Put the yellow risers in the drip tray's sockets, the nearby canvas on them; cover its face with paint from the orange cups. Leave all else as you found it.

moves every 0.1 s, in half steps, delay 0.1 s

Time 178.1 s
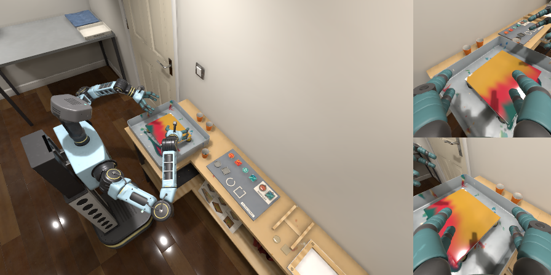C553 R477746446509554584600499490100t519442631i519558631m481558631r481442631e470745329 L435746498584554492489501401100t519558631i519442631m481442631r481558631e321751515

hold
hold
hold
hold
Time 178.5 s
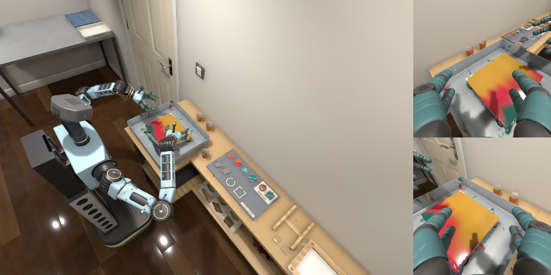C553 R477746446514551585599500484100t519442631i519558631m481558631r481442631e470745328 L435746498586551496495500400100t519558631i519442631m481442631r481558631e320751515

hold
hold
hold
hold
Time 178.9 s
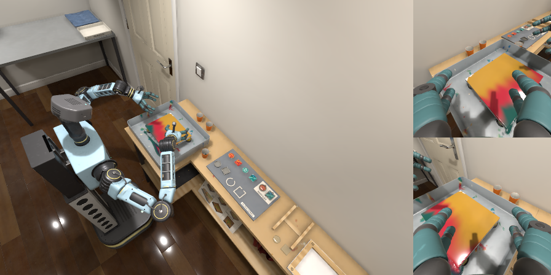C553 R477746446514551585599500484100t519442631i519558631m481558631r481442631e470745328 L434746498586551496495500400100t519558631i519442631m481442631r481558631e320751515

hold
hold
hold
hold
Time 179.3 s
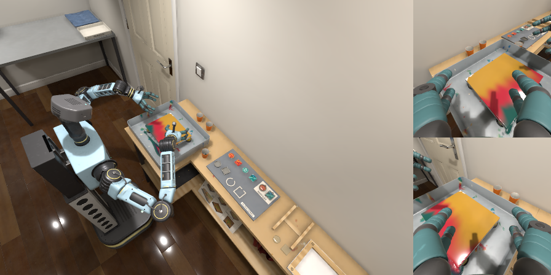C553 R477746446514551585599500484100t519442631i519558631m481558631r481442631e470745328 L434746498586551496495500400100t519558631i519442631m481442631r481558631e320751515

hold
hold
hold
hold
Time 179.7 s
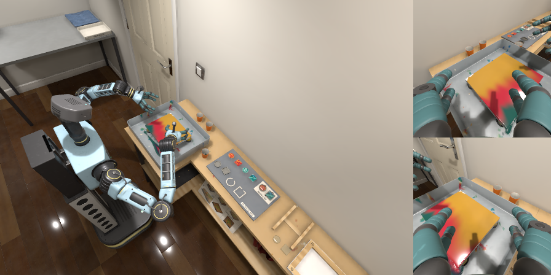C553 R477746446514551585599500484100t519442631i519558631m481558631r481442631e470745328 L435746498586551496495500400100t519558631i519442631m481442631r481558631e320751515

done
